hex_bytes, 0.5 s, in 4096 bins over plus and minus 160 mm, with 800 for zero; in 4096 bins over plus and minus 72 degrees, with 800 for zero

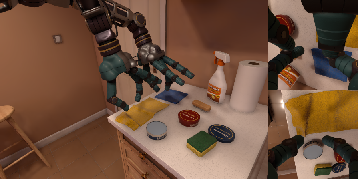R -42 332 567, 23 97 3, 73 -19 66, 45, tips 0 -38 232, 37 164 207, 0 35 234, -37 164 206. L 116 331 696, 31 91 -28, -59 41 70, 45, tips 0 38 232, 37 -161 210, 0 -35 235, -37 -164 207. Camera 451, -4 43 90, 100 9 0

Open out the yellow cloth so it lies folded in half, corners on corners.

75076DB9C7B1822804C718008008008008008008008008008008008008457F2BB07F28347ECC76800800800800800800800800800800800800
